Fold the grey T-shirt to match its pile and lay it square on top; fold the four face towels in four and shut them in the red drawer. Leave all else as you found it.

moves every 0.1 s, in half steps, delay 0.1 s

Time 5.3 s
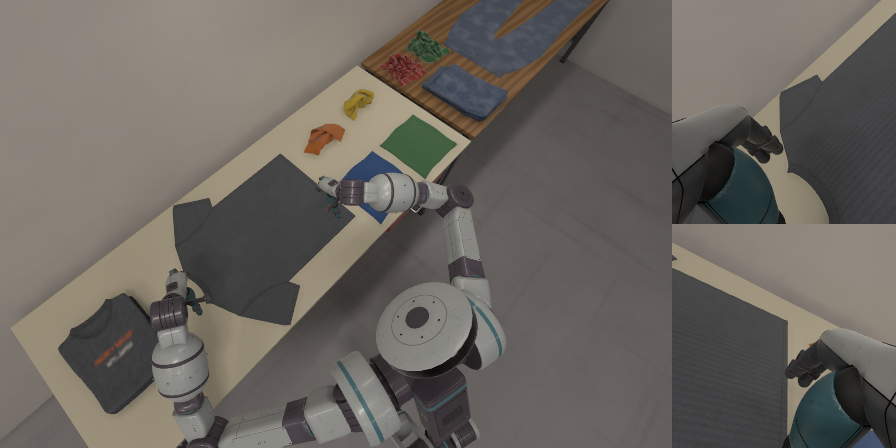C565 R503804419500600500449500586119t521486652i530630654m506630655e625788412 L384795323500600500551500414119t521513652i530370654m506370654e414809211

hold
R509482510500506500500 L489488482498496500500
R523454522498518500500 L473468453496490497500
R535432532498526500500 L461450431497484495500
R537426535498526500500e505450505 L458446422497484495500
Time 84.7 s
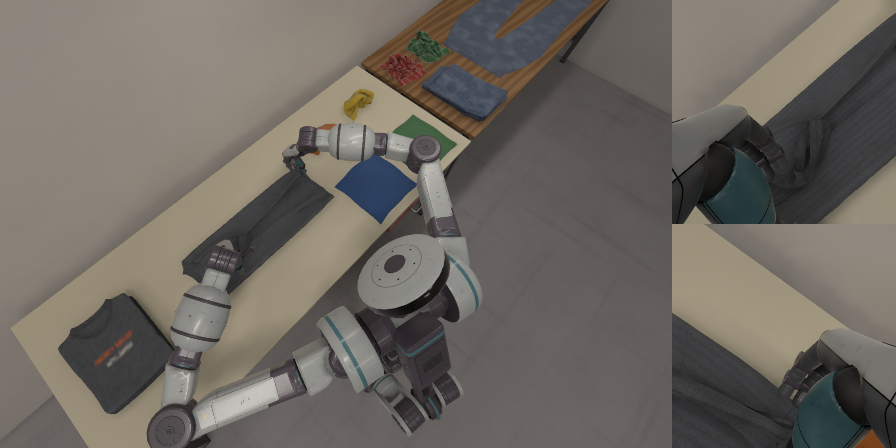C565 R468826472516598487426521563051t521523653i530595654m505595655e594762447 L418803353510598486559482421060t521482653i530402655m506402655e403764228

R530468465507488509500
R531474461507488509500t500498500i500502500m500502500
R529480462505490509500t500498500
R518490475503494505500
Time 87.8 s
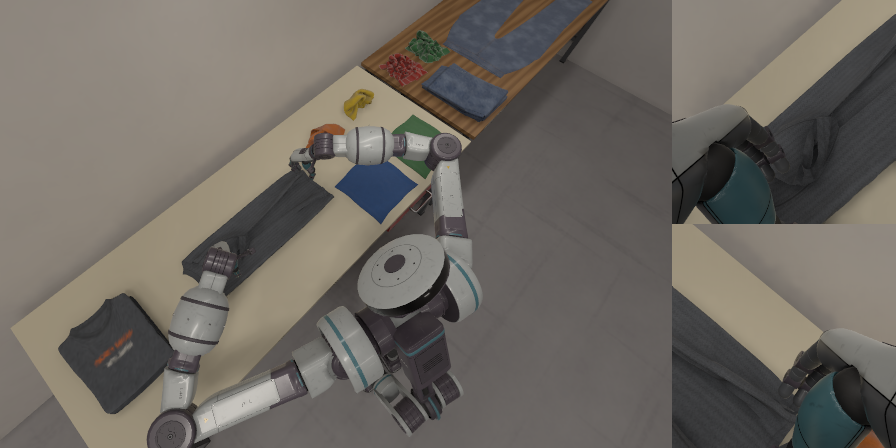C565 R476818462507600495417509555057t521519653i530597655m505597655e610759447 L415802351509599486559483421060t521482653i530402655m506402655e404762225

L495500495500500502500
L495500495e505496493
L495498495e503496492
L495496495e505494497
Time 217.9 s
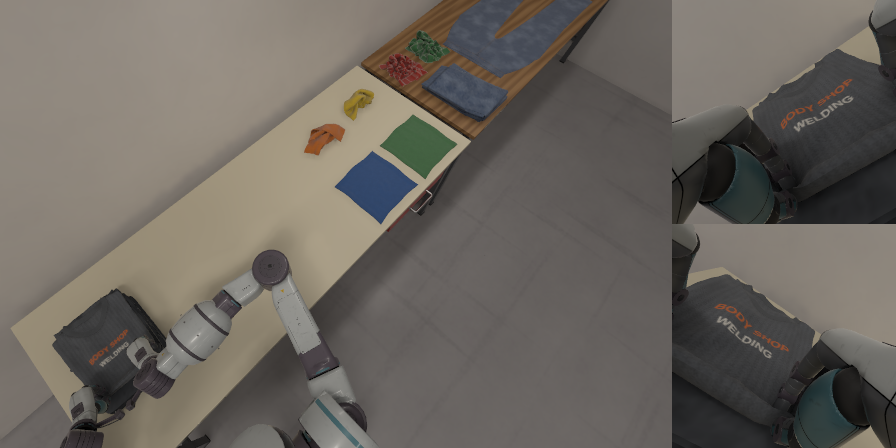C565 R351821275490599509427486567002t522549651i529571654m505572653e459765334 L319819242490599509573513433000t522450652i530431654m506432653e331766104

hold
R502500498
R502504498502500502500 L503504496502500502500
R505506497503500505500 L505508495504500503500
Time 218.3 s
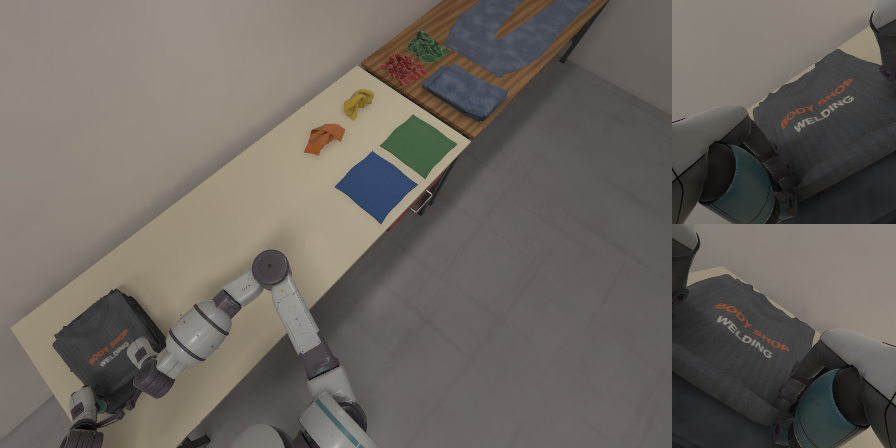C565 R351821275490599509427486567002t522549651i529571654m505572653e459765334 L318819242490599509573513433000t522450652i530431654m506432653e331766104

R505508495503500505500e500498500 L507510495504500503500
R505508495504500503500 L505508495503500505500
R505506495t500502499i500498499m501500500 L505504495502500502500t500498499i499503499m500499500
Rt500496501i500501500m500502501 L503502494500500500500t500502501i499500500m500498501
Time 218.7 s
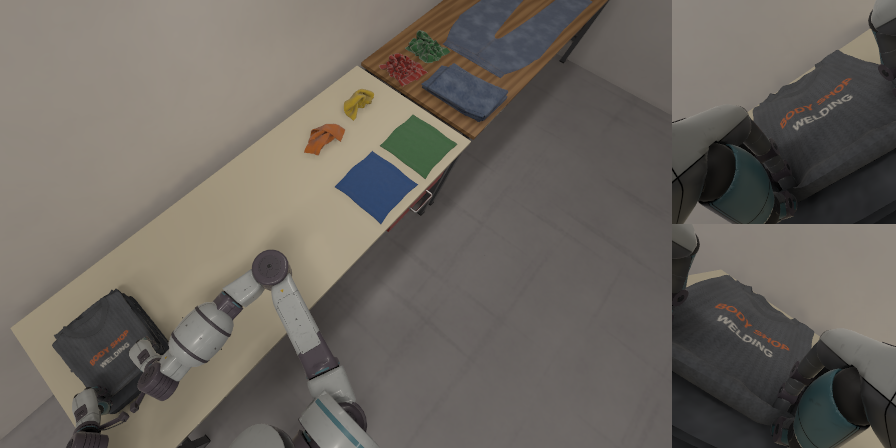C565 R352822275488599512428483567002t522549651i529571654m505572653e459765334 L319821241487599511572517433000t522450652i530431654m506432653e332767102

R505500497498500498500t499489502i500507501m500507501 L505500497498500498500t499509501i500494500m500493501e500490498
R505500497496500497500t499492502i500504501m500503501 L505500497496500497500t499506501i500497500m500497500
R505498497496500497500t499491501i500506500m500506500 L505498497496500497500t500507500i500494500m500495500
R505500497496500497500t500498500i500501500m500501500 L503500496t500503500i500498500m500499500
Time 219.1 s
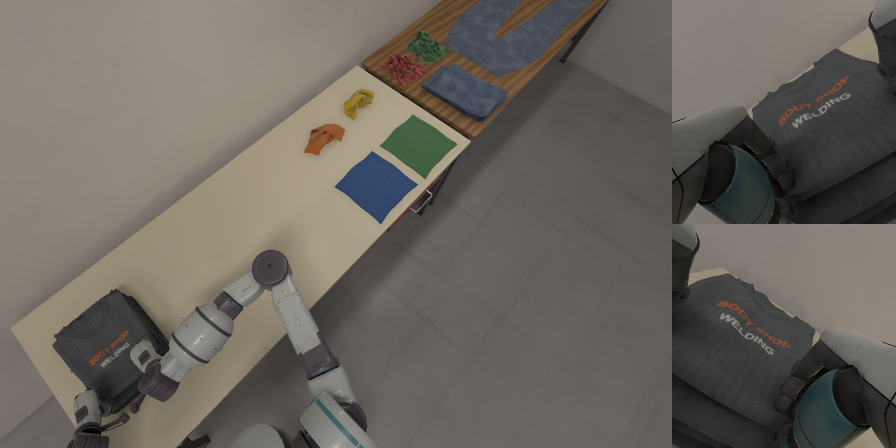C565 R353822274489599510428485567016t521540653i529576655m506577654e459765334 L320821240489599510572515433010t521457653i530427654m506426654e332766102

R503500496t500496500i500504500m500504500 L503500496498500498500t500505500i500496500m500496500
R503500494498500498500t500499500i500501500m500501500 L503500496499500496500t500502500i500499500m500498500
R505498495498500498500t500495500i500504500m500504500 L505498497497500495500t500505500i500496500m500495500
R505498497498500498500t500498500i500501500m500502500 L505498497t500502500i500498500m500498500
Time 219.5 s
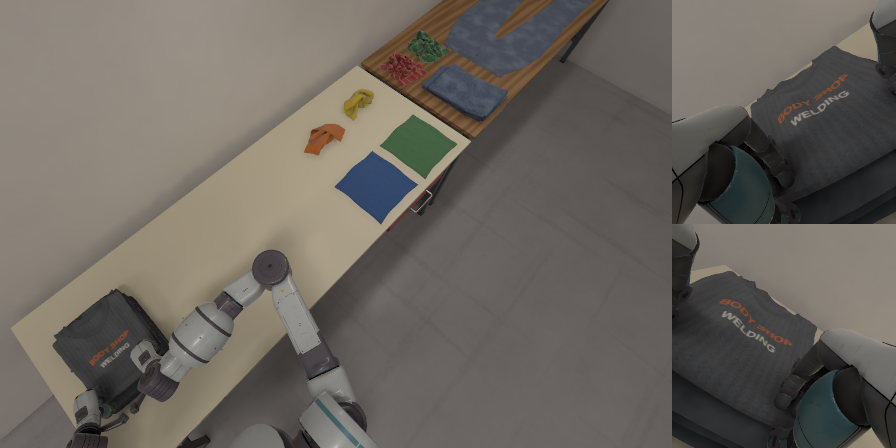C565 R354822273490599509427487567023t521537653i529580654m506580654e459766334 L321821240491599509573513433018t521461653i530423654m506423654e332766101

R505500497496500497500t500495500i500504500m500505500 L505498497t500505500i500495500m500495500
R503500496497500495500t501499500i500501500m500502500 L503500496498500498500t500502500i500498500m500498500
R503500496t501496500i500505500m500504500 L503500496496500497500t500505500i500496500m500495500
R503498496498500498500t500498500i500502500m500501500 L503500496496500497500t500502500i500498500m500498500
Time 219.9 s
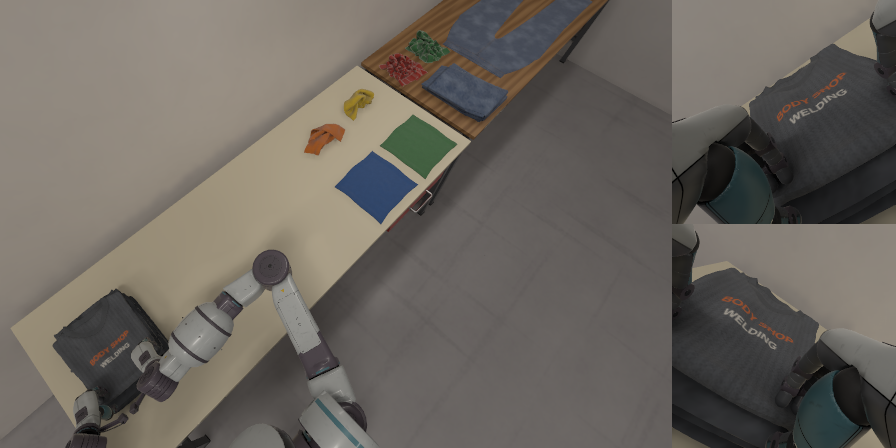C565 R354822272492599507427490568031t521533653i530583654m506585655e459766334 L322820239492599507573511432027t521465653i530418654m506418654e332765101

R505500497t500495500i500505500m500503500 L505500497t500505500i500496500m500496500
R505500497496500497500t500498500i500501500m500500499 L505498495498500498500t500502500i500498500m500499500
R505500495t500496500i500504500m500504500 L505498495498500498500t500505500i500496500m500496500
R503494496498500498500t500493500i500506500m500507500 L503496496496500497500t500507500i500494500m500493500
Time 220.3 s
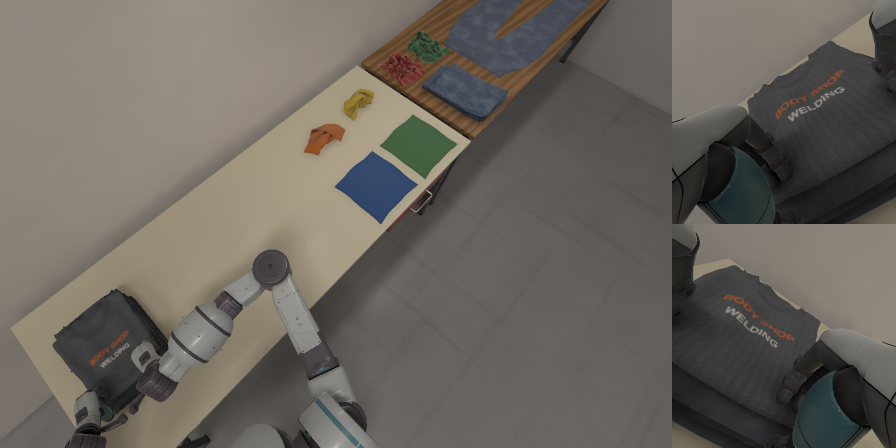C565 R355822271494600505427492568038t521529653i530587655m506588654e459766334 L323820238494600506573508432035t521469653i530414654m506414654e332765101

R502472498t500490500i500509500m500512500e498482498 L502474498t501510500i500489500m500490500
R500448500498500498500t500491500i500508500e500466498 L502448500t501510500i500490500m500490500
R502432500496500497500m500504500e502462498 L500432500498500498500i500494500m500494500
R500430500497498495500e502462498 L498432502497502495500
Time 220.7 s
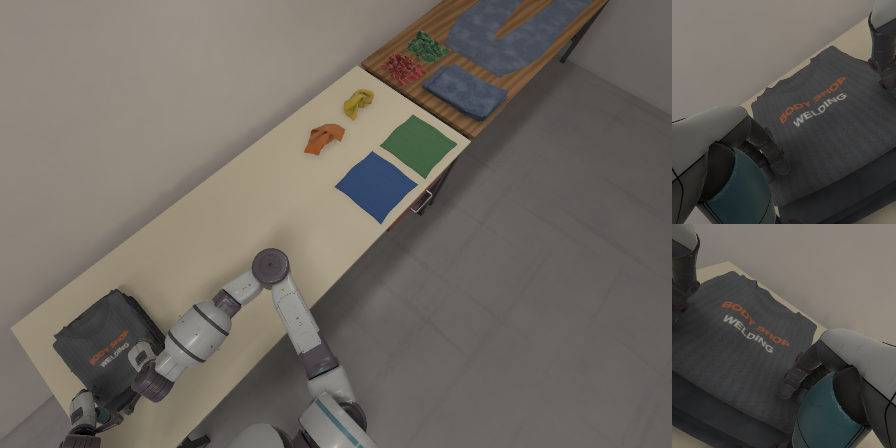C565 R356815271495600505427493568058t521519653i530597655m506600654e459762334 L323813238495600504573507432057t522480653i530403655m506403654e332763101

R497432504493498493500m500499500e504464499 L493432505493504493500
R492432509491496490500e503464496 L491434507489504490500
R492434513490496488500e503466496 L486436510488504490500
R489436516490496488500 L484438511489504490500
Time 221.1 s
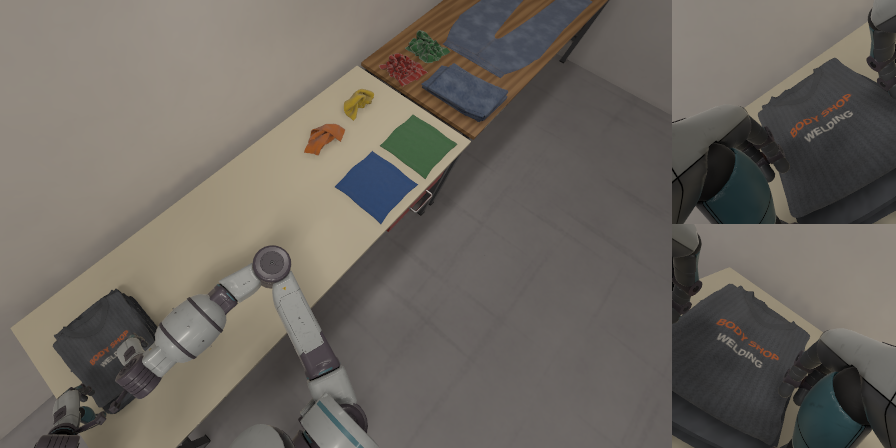C565 R355801272500600500425500567060t521518653i530598655m506599654e460755334 L322800238500600499572499430060t522482653i530402655m506402654e331758104

R487434520490496488500 L482438513490504488500
R484436522490496488500 L478440512490502488500
R484438526489496490500 L473442516489502490500
R483440528491496490500e496472489 L471444517489504492500e491468541
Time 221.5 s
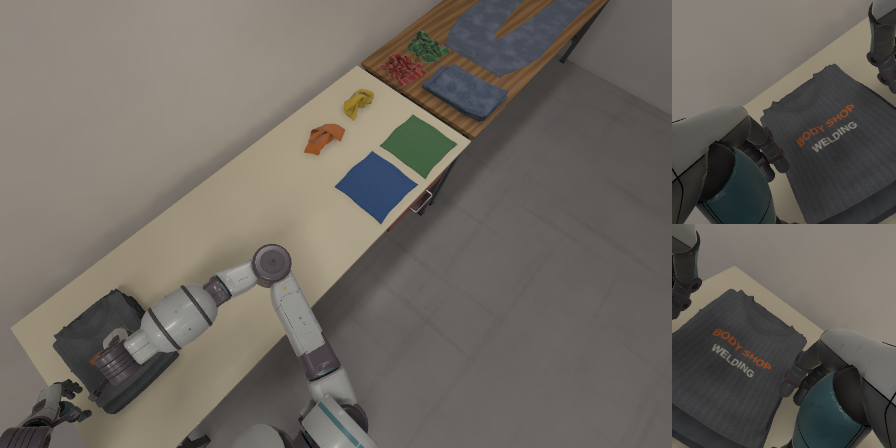C565 R353788276509599493424512564060t521518653i530598655m506599654e459750333 L319787240508599492569488429060t522482653i530402655m506402654e329753111

R481442531491496490500e493470491 L470444519489504490500e492466549
R479442531491496490500 L470446519489504490500e492470549
R478444535491496490500 L466448519489504490500e492474549
R478448533491496490500 L466454519491504492500e494474548
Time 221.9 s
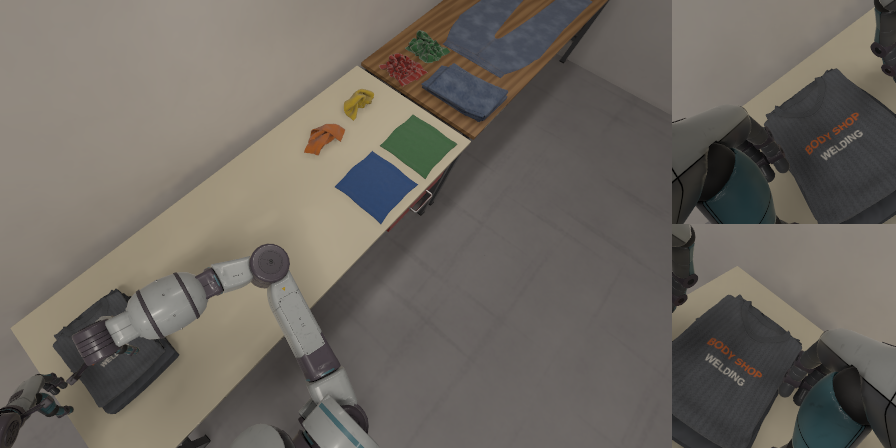C565 R349776282517598487424521561060t521518653i530598655m506599654e458744331 L313776244515598484566478428060t522482653i530402655m506402654e327747121

R486466522 L480472513e496482534
R495490507498500498500 L493490505498500500500e500490514
R500498500 Le500498502
hold
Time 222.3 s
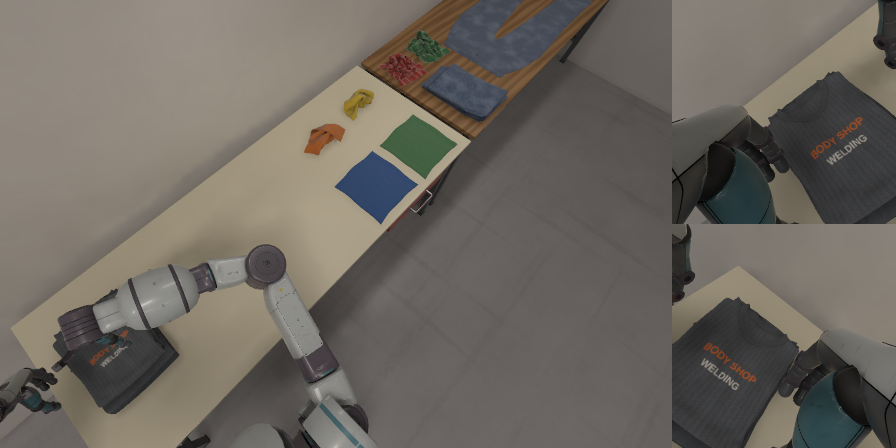C565 R347771286521597484424526559060t521518653i530598655m506599654e456741329 L309771246518597481564474428060t522482653i530402655m506402654e327743127

hold
hold
hold
hold
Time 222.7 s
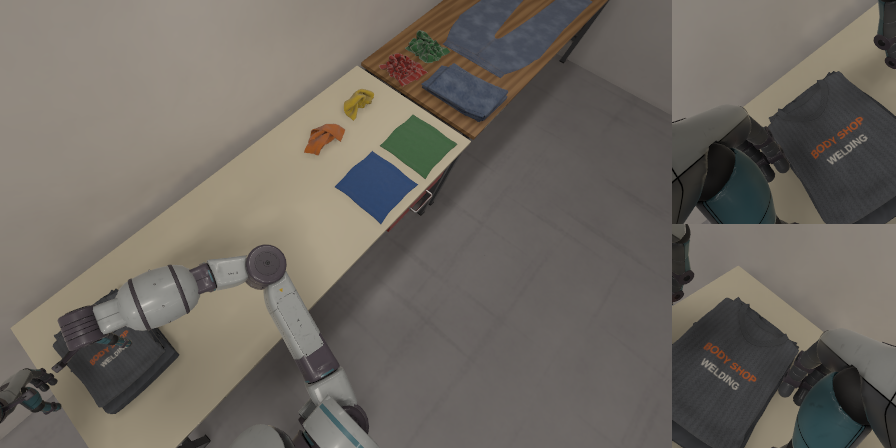C565 R347771286520597484424526559060t521518653i530598655m506599654e456741329 L309771246517597481565474428060t522482653i530402655m506402654e327743127

R500500502
hold
hold
hold
R506524489505502505500t500502500i500499500 L509522495503498505500t500499500i500501500m500501500
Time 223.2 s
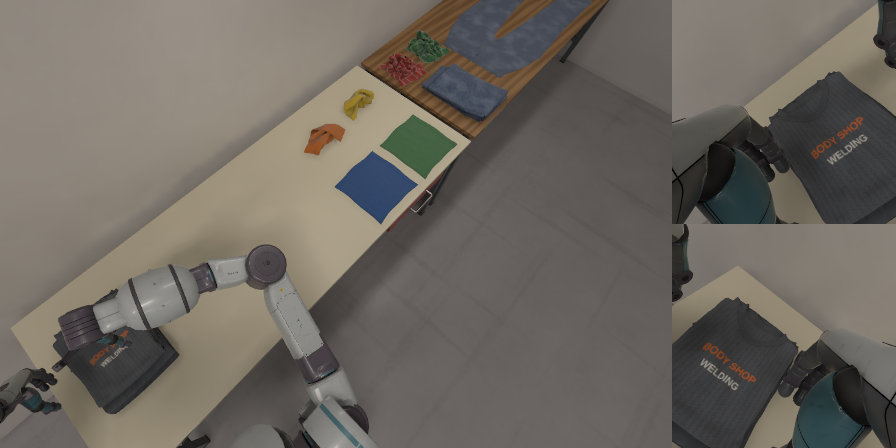C565 R347771286520597484424526559060t521518653i530598655m506599654e456741329 L309771246517597481565474428060t522482653i530402655m506402654e327743127

R510546475509504510500t500506500i500497500m500498500 L520542491509496510500t500498500i500502500m500502500
R513560470512504514500t500502500i500498500m500497500 L527556486512496512500t500497500m500501500
R513558472512504514500t500503500i500498500m500498500 L527554486514496513500t500493500i500504500m500502500
R512562476512504514500t500501500 L524558490514496513500t500498500i500502500m500502500e510522451
